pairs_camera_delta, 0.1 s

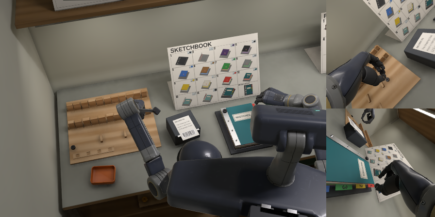R 429 -18 1707, -27 17 95, -88 -45 -17, 9, tips 15 30 124, 15 64 126, 6 44 74, -10 40 66, -21 39 60. L -98 45 1643, 3 63 78, -9 77 -63, 12, tips 16 -33 124, 23 -60 125, 6 -60 125, -10 -43 56, -22 -42 51. Base. Camera 1422, -4 -63 -77

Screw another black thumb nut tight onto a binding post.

R: position x=+0 y=+0 z=+0 thumb thumb_x=+0 thumb_y=+0 thumb_z=+0 index index_x=+0 index_y=+0 index_z=+0 middle middle_x=+0 middle_y=+0 middle_z=+0 ring ring_x=+0 ring_y=+0 ring_z=+0 little little_x=+0 little_y=+0 little_z=+0 | L: position x=+51 y=-8 z=-1 rotation rx=+0.1 ry=+2.0 rz=+1.5 grip=-12 thumb thumb_x=+0 thumb_y=-10 thumb_z=-3 index index_x=-1 index_y=+5 index_z=-2 middle middle_x=+0 middle_y=+6 middle_z=-3 ring ring_x=+0 ring_y=+1 ring_z=+0 little little_x=+0 little_y=+0 little_z=+0 | base forward=+0 left=+0 turn_left=+0.0
